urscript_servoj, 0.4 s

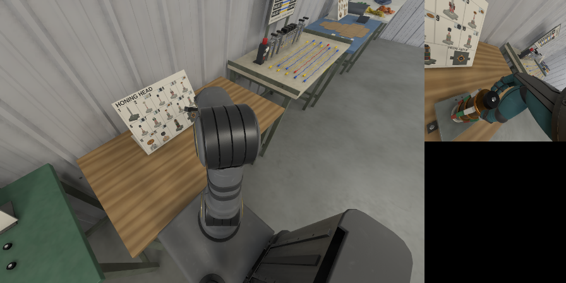R joints 46 -2 9 126 -34 26 52, 360 -267 204, -1 1 -100, 47 -88 -1, 43, tips 13 11 104, 20 66 105, 6 67 106. Torso joints 536. Base. Camera -9 105 721, 42 -43 -79, -72 -70 0
servoj([0.8009, -0.0315, 0.1562, 2.2012, -0.6011, 0.4567, 0.9088])
rq_move(120)
set_thumb([0.013, 0.011, 0.104])
set_index([0.020, 0.066, 0.105])
set_middle([0.006, 0.067, 0.106])
set_torso([0.536])
set_base([0.000, 0.000, 0.0000])

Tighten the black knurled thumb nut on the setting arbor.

servoj([0.7498, -0.0273, -0.0702, 2.1957, 0.4048, 0.3715, -0.5746])
rq_move(118)
set_index([0.020, 0.067, 0.105])
set_base([0.000, 0.000, -0.0001])
